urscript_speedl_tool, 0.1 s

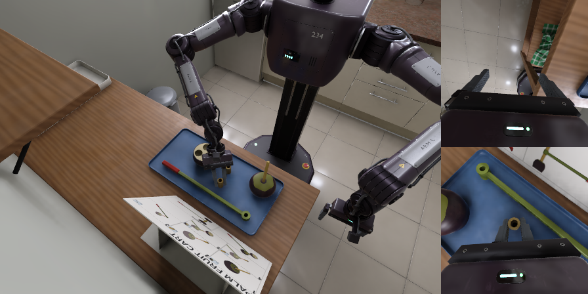R -25 853 435, 9 82 -56, -99 0 -17, 23. L 371 821 255, 0 100 0, -86 0 50, 110. Base. Camera 881, -2 82 58, 100 3 0

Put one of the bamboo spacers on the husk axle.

speedl(in_tool([0.000, 0.000, 0.000, 0.00, 0.00, 0.00]), a=5) # right
rq_move(255) # right
speedl(in_tool([0.000, 0.000, 0.000, 0.00, 0.00, 0.00]), a=5) # left
rq_move(0) # left
set_base([0.000, 0.000, 0.00])
